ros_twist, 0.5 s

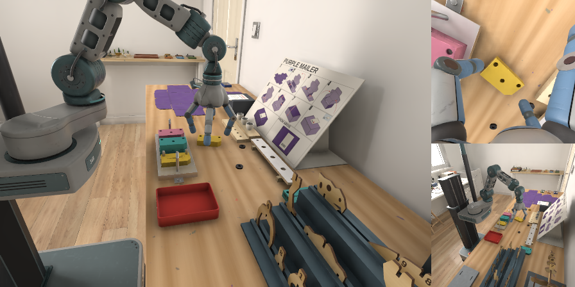R 528 88 851, 0 0 -100, 96 -29 0, 94, tips 0 -56 157, 124 0 138, 0 57 157, -124 0 138. Base. Camera 357 -639 1186, 23 86 -46, 97 -23 5

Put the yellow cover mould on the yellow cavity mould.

twist: {linear: {x: -0.001, y: -0.002, z: -0.017}, angular: {x: 0.01, y: 0.01, z: -0.02}}
gripper: {position: 0.094}
thumb: {thumb_x: 0.000, thumb_y: 0.000, thumb_z: 0.000}
index: {index_x: 0.000, index_y: 0.000, index_z: 0.000}
middle: {middle_x: 0.000, middle_y: 0.000, middle_z: 0.000}
ring: {ring_x: 0.000, ring_y: 0.000, ring_z: 0.000}
cmd_vel: {linear: {x: 0.000, y: 0.000}, angular: {z: 0.000}}
